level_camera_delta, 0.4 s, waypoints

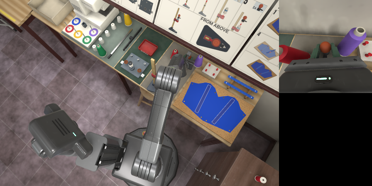R 200 1209 629, 36 62 70, 89 0 -46, 36. Base. Camera 1255, -11 95 30, 99 11 0

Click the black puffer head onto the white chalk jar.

R498482497500499500488 B500500500
